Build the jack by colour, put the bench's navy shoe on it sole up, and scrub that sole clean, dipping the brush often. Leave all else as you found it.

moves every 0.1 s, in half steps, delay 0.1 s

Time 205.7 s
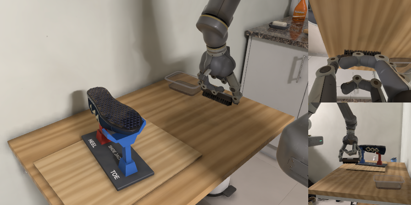C530 R558620468526592530427499568112t500438683i530475619m500573680r470475619e557476393

R537570557526496474500e375596502
R534566550523496478500e387602498
R531564542521496482500e396610489
R521558529515498487500e415600485
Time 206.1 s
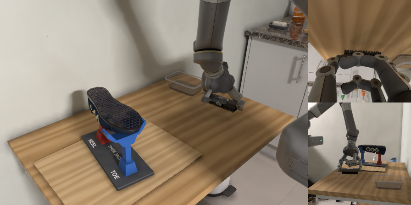C530 R566634480540580545425500567112t500438683i530475619m500573680r470475619e533497394

R509548516509498491500
R505530506
hold
hold
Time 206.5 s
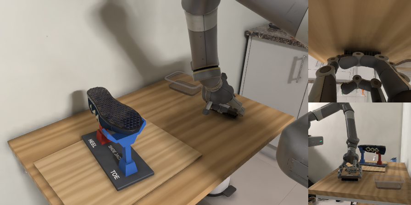C530 R567641482542577548425500566112t500438683i530475619m500573680r470475619e526508393

hold
R500506500
R500510500
R500508500
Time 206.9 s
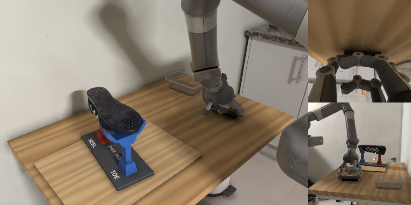C530 R567642482542577548425500566112t500438683i530475619m500573680r470475619e525509393

R499504498501500502500
R499504498
hold
hold
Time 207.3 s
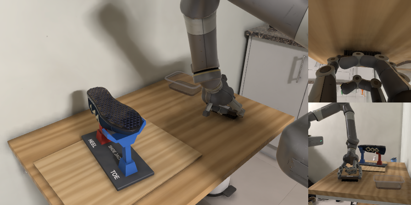C530 R567643482542577548425500566112t500438683i530475619m500573680r470475619e524509392

Rt500488496m500503501
Rt500489496m500501501
Rt500489496
Rt500488496m500504500
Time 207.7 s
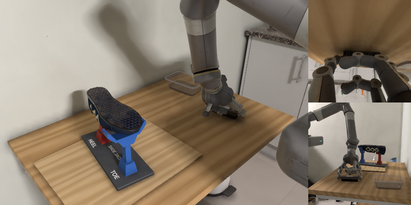C530 R567643482542577548425500566123t500429680i530475619m500574681r470475619e524510392

Rt500485495m500508499
Rm500509498
Rt500492498
hold
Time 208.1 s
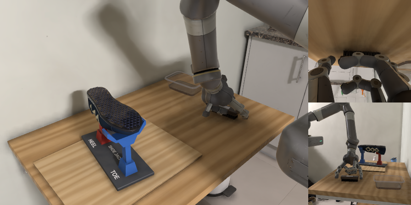C530 R567643482542577548425500566145t500415676i530475619m500583679r470475619e524510392

hold
R500466500t500506500i500547553m500494499r500546553
R500430500500502500500t500510500i500567559m500490499r500567559
R503416500501508504500m500490499
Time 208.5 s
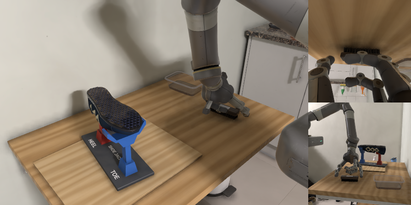C530 R567635482542577548425499566135t500419676i530506665m500578678r470506665e528502391

R501426502501516512500t500505500m500489500
R498454504500524517500t500506499m500488500
R499482506501528519500t500514499m500488500
R498494507501530522500t500521499m500488500
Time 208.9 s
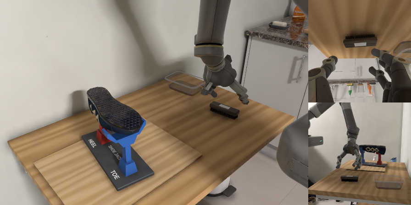C530 R567625482540581543437490577113t500427676i530541678m500564678r470541678e540490393

R498496504502530523500t500520500m500488500
R500496503502530523500t500517500m500488500
R498496504502530523500t500512500m500488500
R499496506501530522500t500511500m500489500
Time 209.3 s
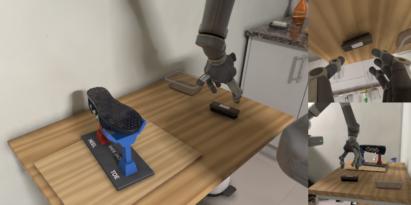C530 R567624483535587535460480589078t500448676i530541678m500549678r470541678e548485399

R501496504501530522500t500505500i500497500m500498500r500497500
R500496503502530523500i500501500m500498500r500500501
R498494504502530523500t500504499i500498500m500497500r500498500
R500494503502530523500t500512498i500495499m500492499r500495499
